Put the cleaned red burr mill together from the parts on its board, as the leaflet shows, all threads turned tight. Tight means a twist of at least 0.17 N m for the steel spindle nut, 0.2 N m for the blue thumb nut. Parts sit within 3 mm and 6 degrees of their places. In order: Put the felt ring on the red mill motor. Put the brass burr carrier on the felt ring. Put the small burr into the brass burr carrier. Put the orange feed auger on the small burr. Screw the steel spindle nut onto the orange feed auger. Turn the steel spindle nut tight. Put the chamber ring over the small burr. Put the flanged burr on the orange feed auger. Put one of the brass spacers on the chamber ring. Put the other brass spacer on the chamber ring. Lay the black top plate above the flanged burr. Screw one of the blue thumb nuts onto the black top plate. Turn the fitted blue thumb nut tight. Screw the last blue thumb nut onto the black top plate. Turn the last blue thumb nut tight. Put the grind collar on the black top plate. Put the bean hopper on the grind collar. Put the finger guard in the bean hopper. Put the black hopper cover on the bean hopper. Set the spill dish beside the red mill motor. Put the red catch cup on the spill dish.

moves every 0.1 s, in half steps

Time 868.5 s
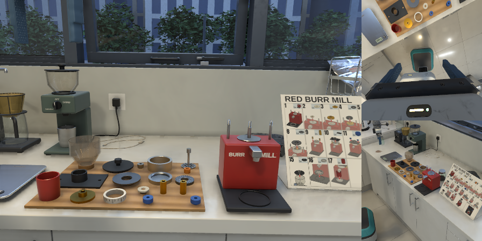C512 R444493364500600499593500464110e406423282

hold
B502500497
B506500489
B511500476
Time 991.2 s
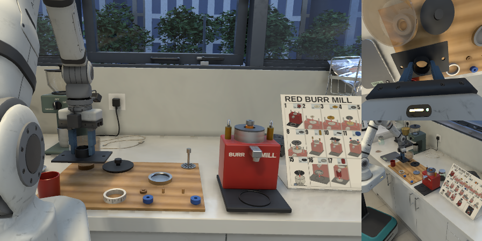C512 R432563432500600500599500484044e440441368

R538394500500500500500
R543394499
R551400500
R567412500
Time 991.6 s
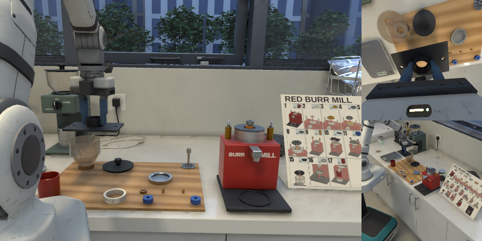C512 R442541431499600500599501485044e446433355

R587438500
R601462499
R610480500
R612488500
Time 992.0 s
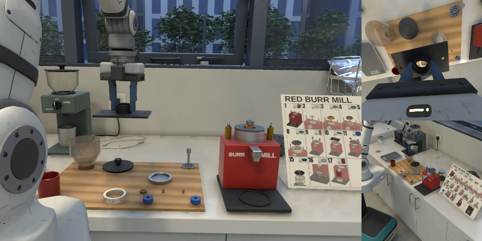C512 R464533431499600500599501485044e453431350

R612494500
R614494501
R615492500
R614492499
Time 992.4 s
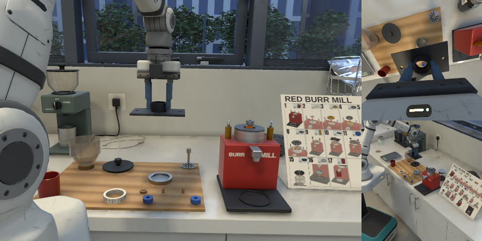C512 R489531431499600500599501485044e461432352

R612494500
R612494500500500497500
R614494499
R613494497
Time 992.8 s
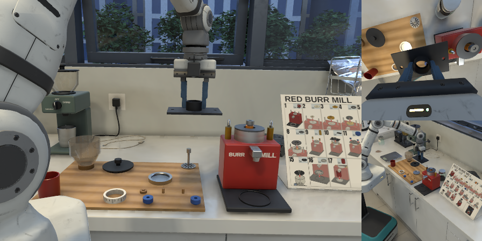C512 R513530431500600500599500485044e471436355

R612494500
R612496500
R611502498
R607506499
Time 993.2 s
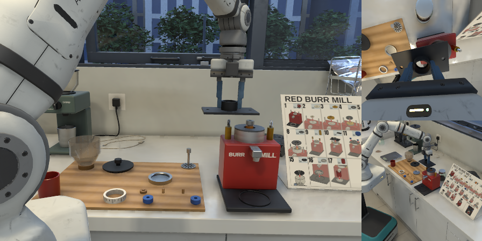C512 R538530430499600500599501485044e483442359

R590508500
R567508500
R534504498
hold
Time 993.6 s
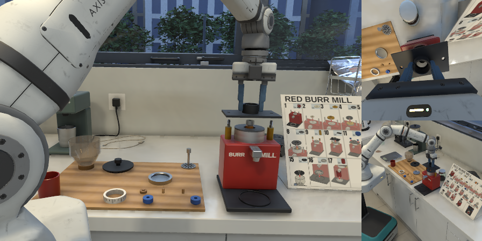C512 R550531430500600500599500485044e492448362

R500498500
hold
R500500500
R500508500
